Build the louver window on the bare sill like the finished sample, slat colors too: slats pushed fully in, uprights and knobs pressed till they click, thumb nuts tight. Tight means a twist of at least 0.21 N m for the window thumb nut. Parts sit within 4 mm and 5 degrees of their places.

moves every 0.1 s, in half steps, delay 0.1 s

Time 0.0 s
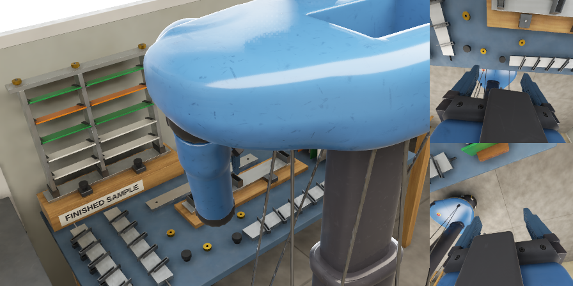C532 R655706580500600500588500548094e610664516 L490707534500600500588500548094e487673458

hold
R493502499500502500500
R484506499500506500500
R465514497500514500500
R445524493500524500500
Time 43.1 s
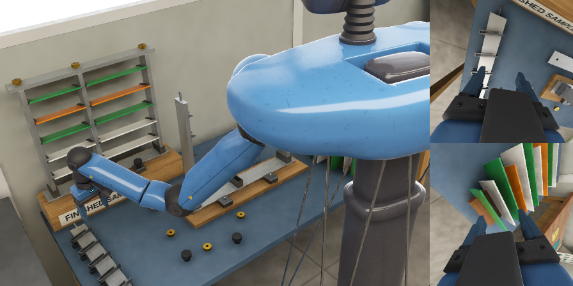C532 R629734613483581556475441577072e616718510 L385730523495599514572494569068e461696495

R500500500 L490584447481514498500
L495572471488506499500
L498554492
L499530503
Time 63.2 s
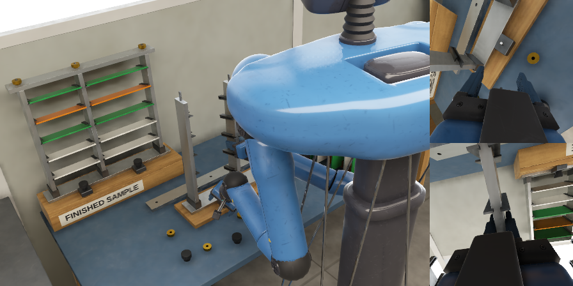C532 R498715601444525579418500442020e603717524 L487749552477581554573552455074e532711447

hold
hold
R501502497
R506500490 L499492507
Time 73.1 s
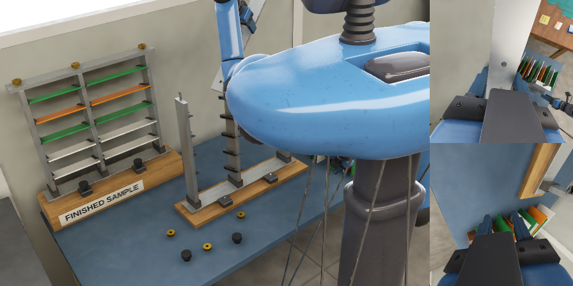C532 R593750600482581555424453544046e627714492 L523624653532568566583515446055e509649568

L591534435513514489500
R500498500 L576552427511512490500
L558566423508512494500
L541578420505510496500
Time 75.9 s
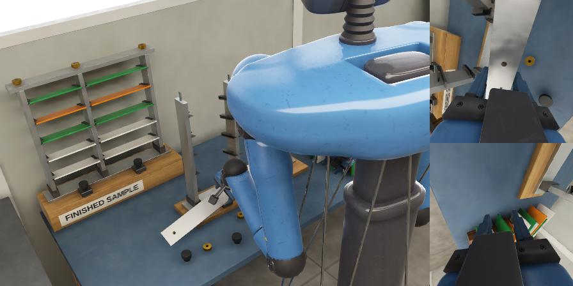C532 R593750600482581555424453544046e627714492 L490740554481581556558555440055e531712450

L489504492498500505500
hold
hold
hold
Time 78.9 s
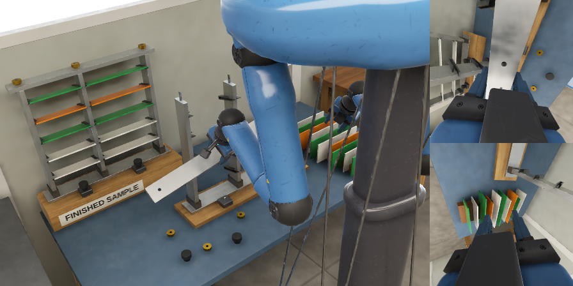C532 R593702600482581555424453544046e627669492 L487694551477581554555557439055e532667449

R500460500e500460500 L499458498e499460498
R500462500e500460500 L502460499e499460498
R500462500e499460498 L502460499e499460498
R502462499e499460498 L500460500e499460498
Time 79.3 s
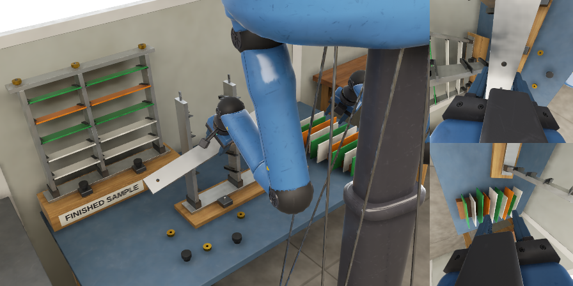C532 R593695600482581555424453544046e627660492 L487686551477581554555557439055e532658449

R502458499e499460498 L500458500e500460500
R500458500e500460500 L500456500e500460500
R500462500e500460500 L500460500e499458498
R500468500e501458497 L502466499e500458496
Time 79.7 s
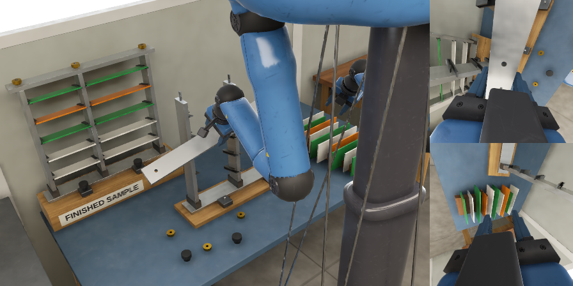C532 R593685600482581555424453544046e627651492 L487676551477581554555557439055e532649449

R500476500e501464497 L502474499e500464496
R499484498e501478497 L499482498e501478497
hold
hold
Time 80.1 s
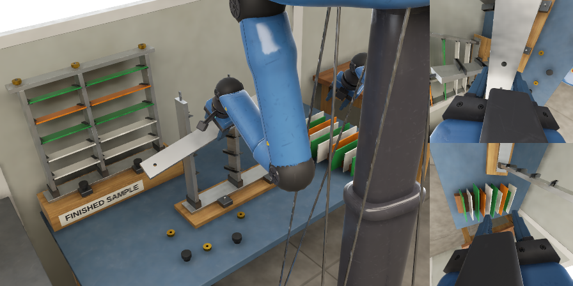C532 R593680600482581555424453544046e627644492 L487672551477581554555557439055e532641448

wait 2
B498501504
B489504516
B477507533
B468509548
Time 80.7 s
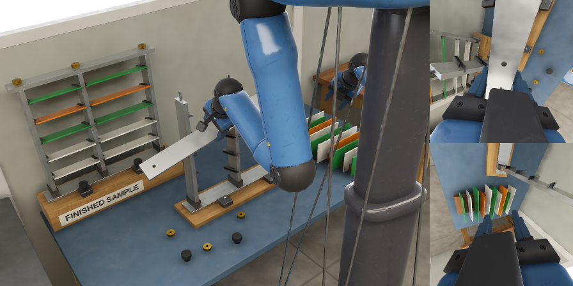C532 R591681599481582555423453543046e627644491 L485672548476581553556556440055e533641445

B462511557
B461512558
L503496496501500502500 B466510551
B475507538
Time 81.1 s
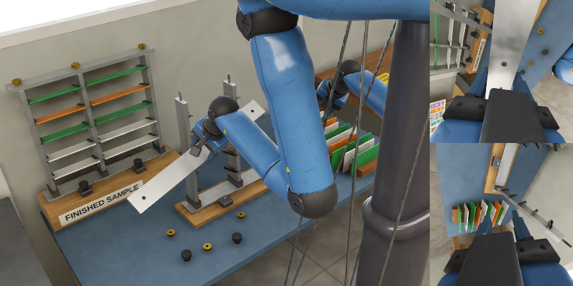C532 R572680582472581551417453529046e626644483 L477672515467581549566557450055e541641423

R503506514 B487503521
L501500515
hold
hold
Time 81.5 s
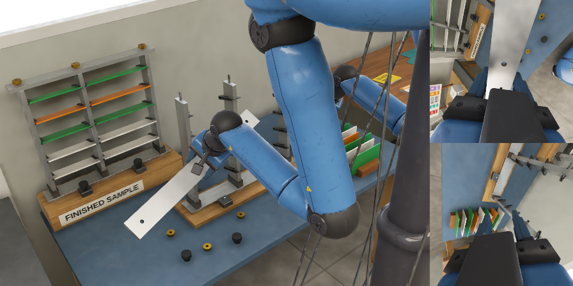C532 R566679574469581550415453523046e626644479 L476672499463580547569557455055e546641413

hold
hold
hold
hold
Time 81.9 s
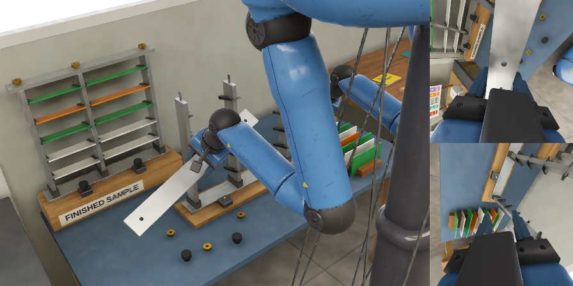C532 R566680576469581549415453523046e626644480 L475672501463581546569557455055e546641413

hold
hold
hold
L502496504501498497500
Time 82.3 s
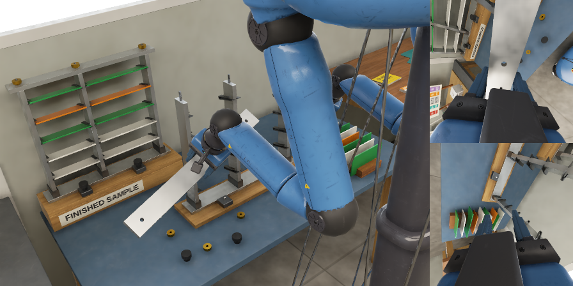C532 R566680576469581549415453523046e626644480 L476672501463581546569557455055e546641413

L502492508503494492500
L503488521506488486500
L505484533508482480500
L508480547507476474500
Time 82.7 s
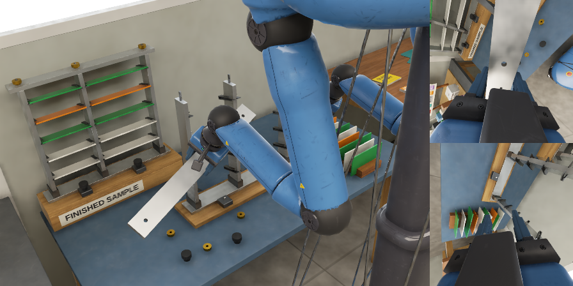C532 R566680575469581549415453523046e626644480 L476671504466582546575553460055e543643416

L509476556507472470500
L512474561507470470500
L514474560507470470500
L515472562508468471500
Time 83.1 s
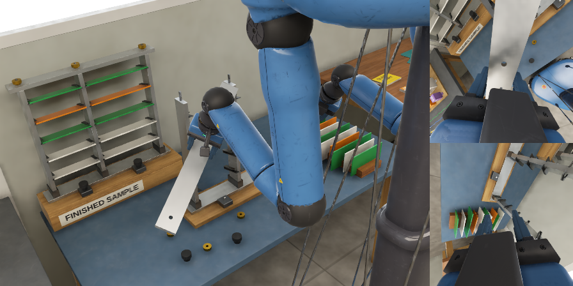C532 R566680576469581549415453523046e626644480 L478666516475586544591537481055e532647427

L516472564508466471500
L516474565506466472500
L517476567505466473500
L517476572506464475500
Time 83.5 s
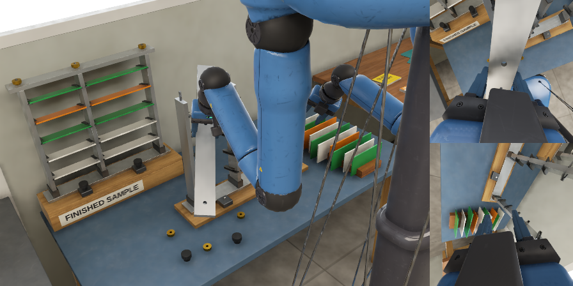C532 R566680575469581549415453523046e626644480 L481662528482588543598518505055e523648443

L517474572504462476500
L518474569504462476500
L518474569505462478500
L516474568503462479500
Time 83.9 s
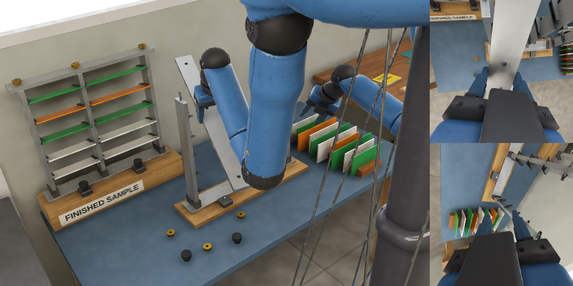C532 R566680576469581549415453523046e626644480 L485656546488591540592496538055e517646459

L514474569502462477500
L514474569502462477500
L513472567501462479500
L510472566499462480500
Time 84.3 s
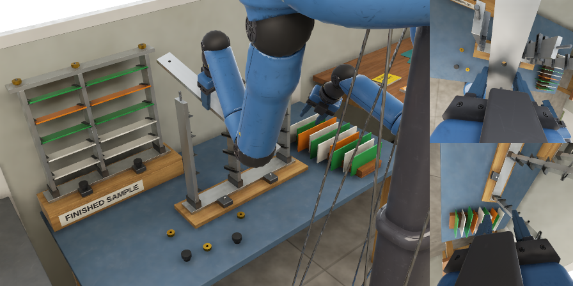C532 R566680576469581549415453523046e626644480 L488652559492592538577482561055e513641475

L507474564499462480500
L508474561497460481500
L509474558496460482500
L509476556494460483500
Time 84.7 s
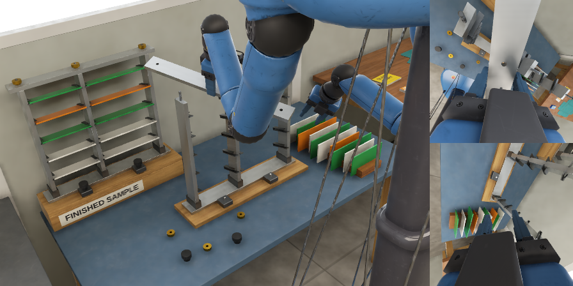C532 R566680576469581549415453523046e626644480 L491646576496594534546472584055e511632490

L510476553492460484500
L513476549490460485500
L516478546490460485500
L518480542489460487500
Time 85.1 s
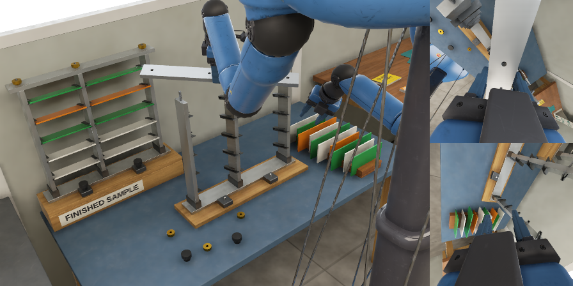C532 R566680576469581549415453523046e626644480 L493641588499597526513475596055e510621504

L520480537488458490500
L525480532487458491500
L528482529485460492500
L532484524484460495500
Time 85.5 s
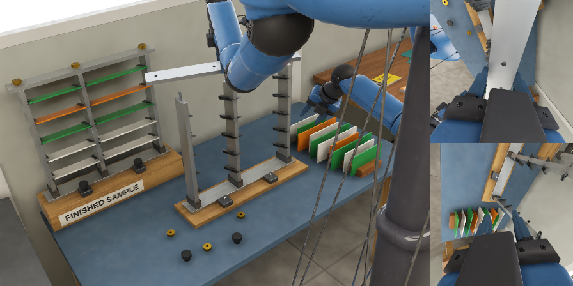C532 R566680576469581549415453523046e626644480 L497638597500599516479485596055e511609514

L534488519485460496500
L531494514487466497500
L526502507488472499500
L517516503494484501500
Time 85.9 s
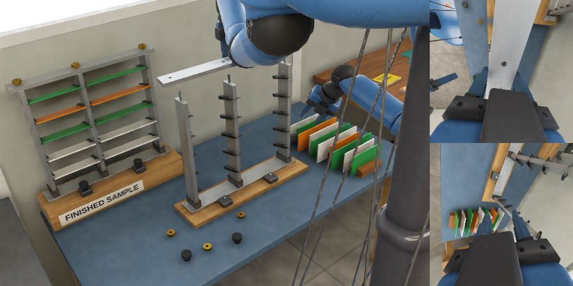C532 R566680576469581549415453523046e626644480 L504636601501600505453496588055e514596522

L509526500498494501500
L504522498
L500510500500498500500
hold
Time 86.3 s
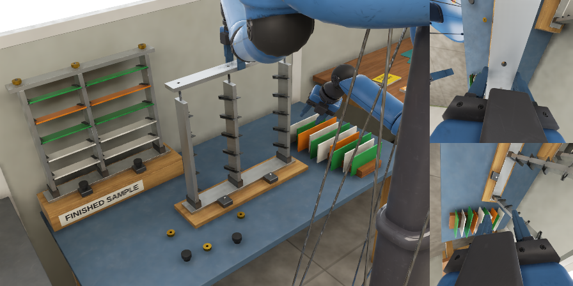C532 R566680576469581549415453523046e626644480 L507641602500600500443500582055e515594523

hold
hold
hold
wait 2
L501496497
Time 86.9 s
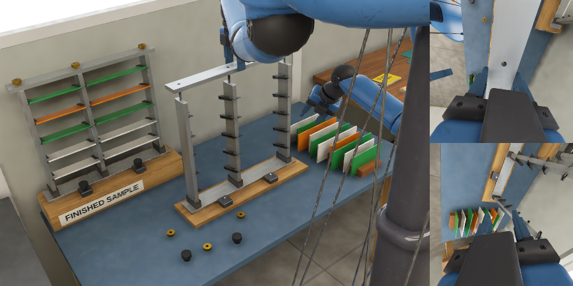C532 R566680576469581549415453523046e626644480 L507642602500600500442500582055e515594523

L500496496
hold
hold
hold
L502498499499500498500
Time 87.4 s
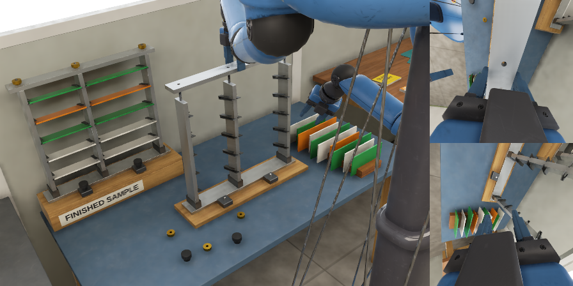C532 R566680576469581549415453523046e626644480 L507641602500600500443500582055e515594523

hold
L499502498
L501504497
L501506497
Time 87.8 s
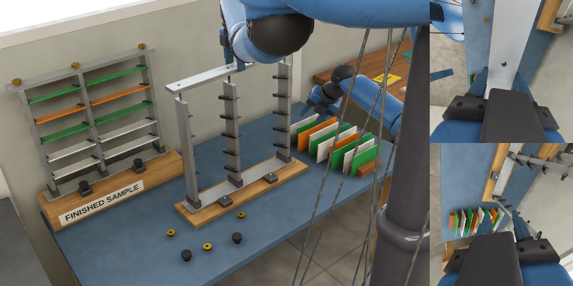C532 R566680576469581549415453523046e626644480 L507642602501600500443501582055e515594523

L502508499
L500508500
L500508500
L500508500
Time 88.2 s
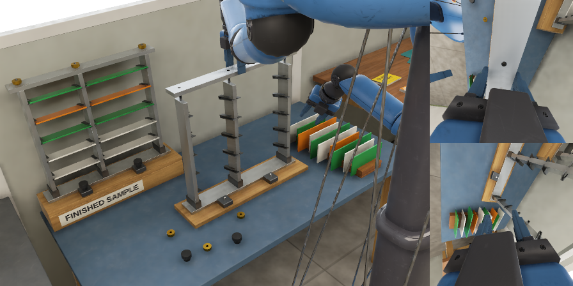C532 R566680576469581549415453523046e626644480 L507644602501600500443501582055e515595523

L501508497
L501508497
L502508499
L500508500
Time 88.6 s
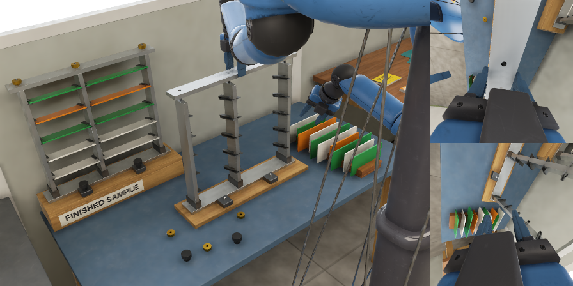C532 R566680576469581549415453523046e626644480 L507647602501600500442501582055e515595522

L500508500
L499508498
L501508497
L502508499
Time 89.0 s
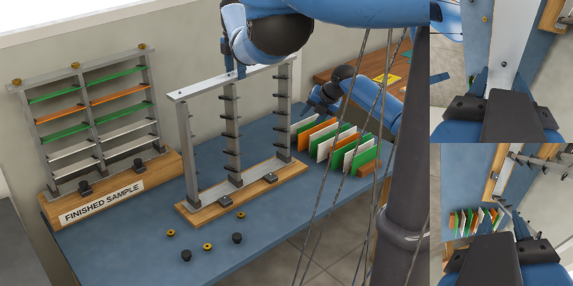C532 R566680576469581549415453523046e626644480 L507649602501600500443501582055e515596522

L500508500
L500506500
L500506500
hold
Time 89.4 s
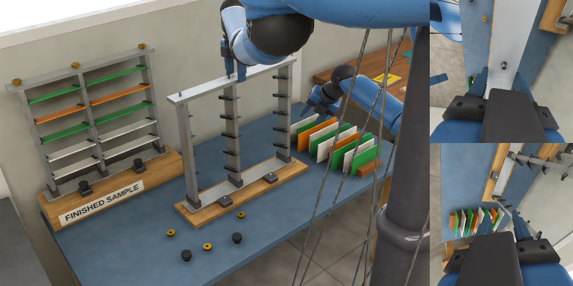C532 R566680576469581549415453523046e626644480 L507652602501600500443501582055e515596522

L501500497
L501500497
hold
hold
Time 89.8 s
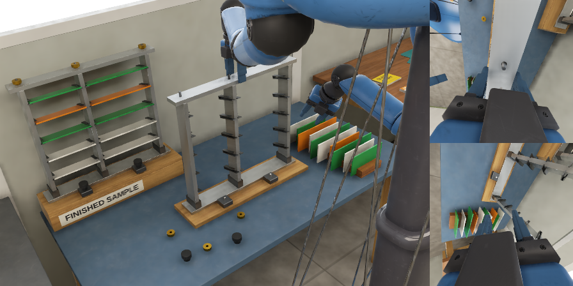C532 R566680576469581549415453523046e626644480 L507652602500600500443500582055e515596522

L501502497499500498517
hold
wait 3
L500498500500500500500
L498492501
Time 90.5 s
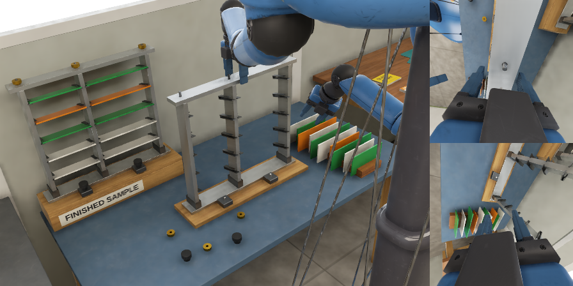C532 R566680576469581549415453523046e626644480 L507652601501600500443501582073e515596522

L500482500
L502468499500502500500
L504458498500504500500
L505464496504508503500
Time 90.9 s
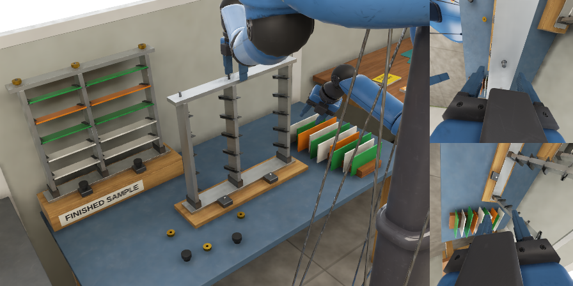C532 R566680576469581549415453523046e626644480 L507650601501600500443500582072e515596522

L510482488508518507500
L515496477513526509500
L516502465519528511500
L516506452521528512500
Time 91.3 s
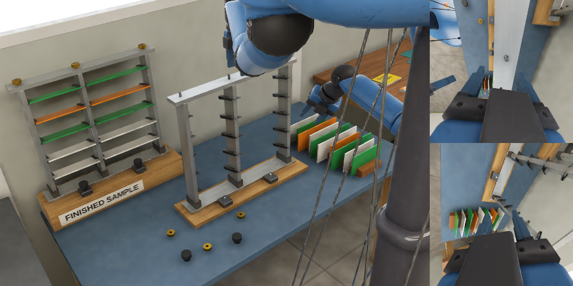C532 R566680576469581549415453523046e626644480 L509644599497600507454493589072e518605518

L514508437523528511500
L505518424520526508500
L488530412514524506500
L466544412507522505500
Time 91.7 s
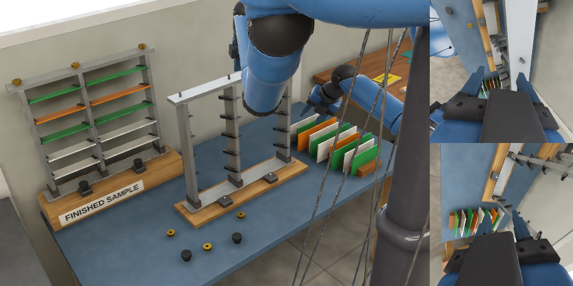C532 R566680576469581549415453523046e626644480 L512646586492597525475474593072e520625500

L444560418495518503500
L432568424487514500500
L426570431484510499500
L430566439484508499500
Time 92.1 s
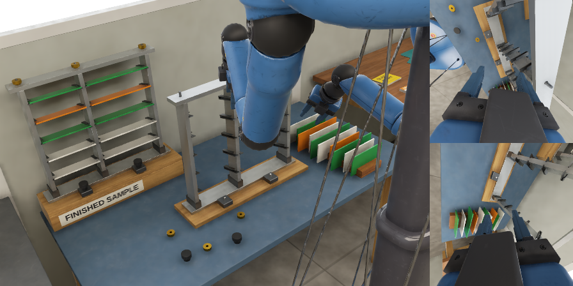C532 R566680575469581549415453523046e626644480 L501657567494597525489475596072e517637483

L439556448485508501500
L456542461487508502500
L474526475491504500500
L486514485496502500500
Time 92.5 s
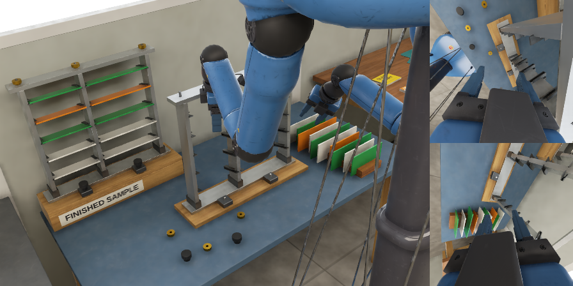C532 R566680576469581549415453523046e626644480 L488669557495599515494484599072e513640476

hold
hold
hold
hold
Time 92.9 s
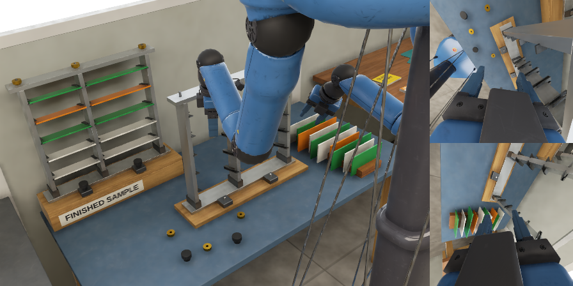C532 R566680576469581549415453523046e626644480 L486672554496599513496487599072e512640475

L500500500
R500506500e500506500 L500506500e500506500
R500518500e500518500 L500518500e500518500
R500530500e500532500 L500530500e500530500
R500540500e500538500 L500540500e500538500
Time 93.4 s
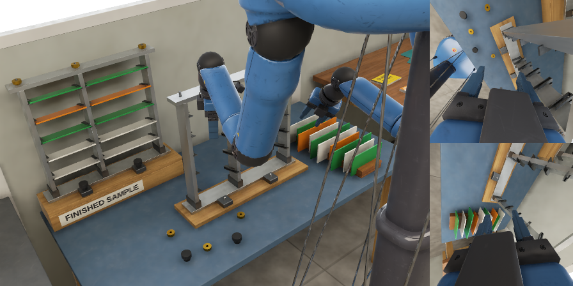C532 R566683576469581549415453523046e626646480 L486675554496599513496487599072e512642475

R500548500e502540499 L500548500e501542497
R500550500e501540497 L500550500e501542497
R500544500e502540499 L500544500e499540498
R502538499e500540500 L500538500e500540500
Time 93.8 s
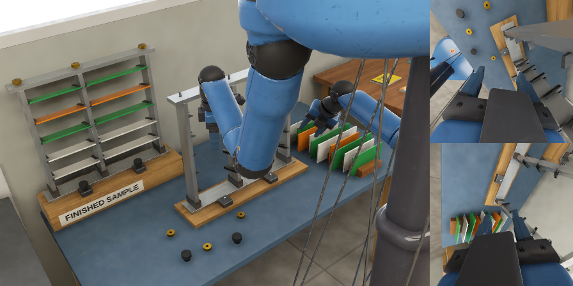C532 R566694576469581549415453523046e626655479 L486686554496599513496487599072e512651475

R502538499e500540500 L500538500e500540500
R500538500e500540500 L500536500e500540500
R500538500e500540500 L500536500e500540500
R500538500e500540500 L500538500e500540500
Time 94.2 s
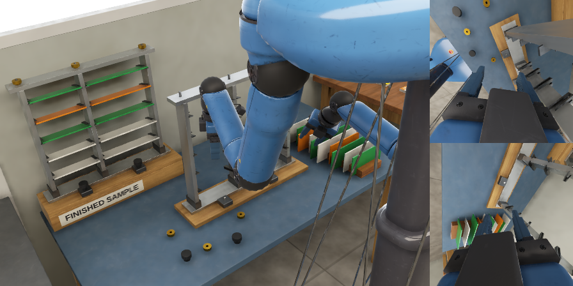C532 R566701576469581549415453523046e626664479 L486693554496599513496487599072e512660475

R499540498e500540500 L499542498e499540498
R499538498e500540500 L499540498e500540500
R500538500e500540500 L500538500e500540500
R500538500e500540500 L500536500e500540500
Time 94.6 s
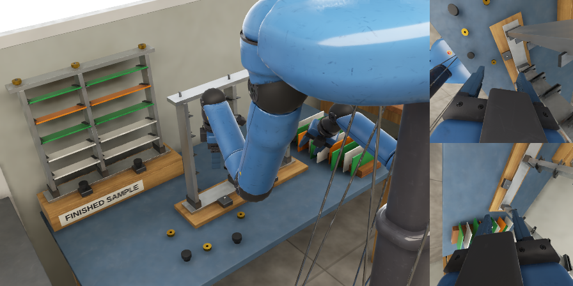C532 R566711575469581549415453523046e626673479 L485703554496599513496487599072e512669475

R500538500e500540500 L500538500e500540500
R500534500e500540500 L500534500e498540501
R500524500e498538501 L500524500e499536503
R500510500e498522501 L500510500e499520503
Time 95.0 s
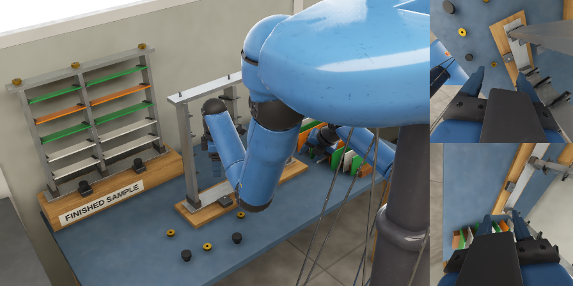C532 R566719575469581549415453523046e626682479 L485711554496599513496487599072e512678475

hold
hold
L502502499
hold
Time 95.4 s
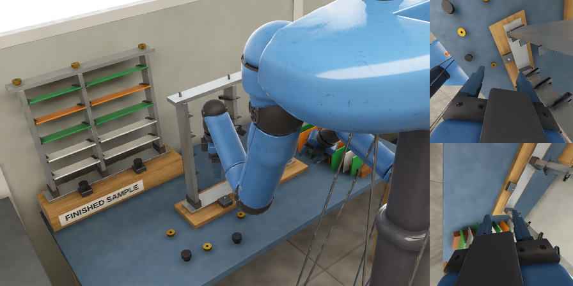C532 R566720575469581549415453523046e626684480 L485712554496599513496487599072e512680476

hold
L497504495500502500500
L491510487501506502500
L481522471501514506500
L472534456500522509483
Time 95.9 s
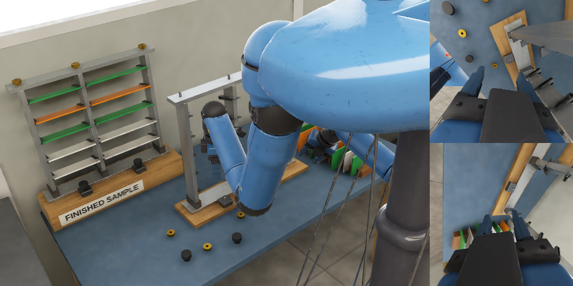C532 R566720576469581549415453523046e626684480 L485713553495599513498487599072e512681474

L462548441499528512500
L453558427501534515500
L450562420501540515500
L449562418500540518500
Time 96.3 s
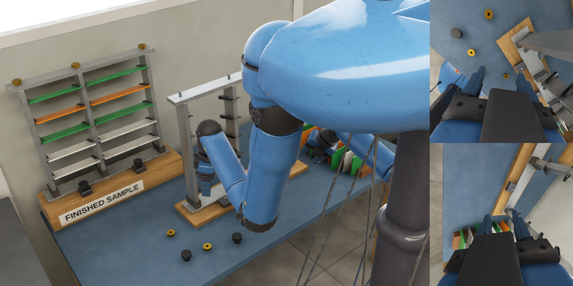C532 R566720576469581549415453523046e626684480 L476723540490598515520488597063e514685461

L449564418500540518500
L449564418500540518500
L452564421499540521500
L457562425498540519500
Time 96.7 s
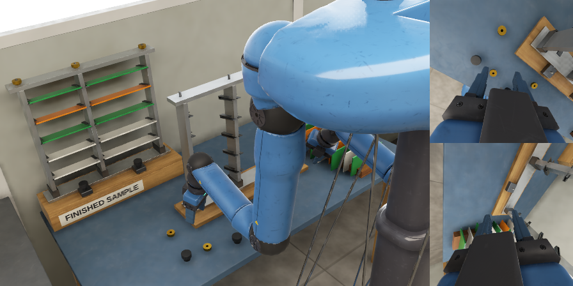C532 R566720575469581549415453523046e626684480 L465737522483597520551492586055e520688445

L466558441501532515500
L476552460501522511500
L488548479499512507500
L496546493
